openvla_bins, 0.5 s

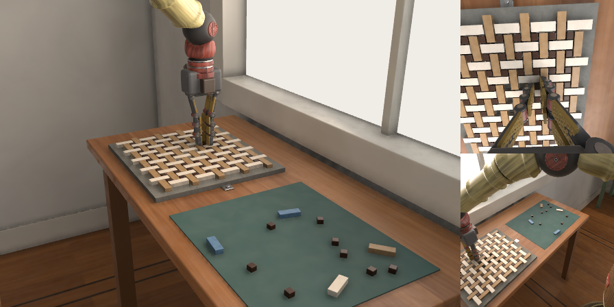R -71 -42 1254, 1 93 38, 88 -19 44, 12. Camera 469, 0 -93 -38

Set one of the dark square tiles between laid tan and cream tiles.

128 128 128 128 128 128 32
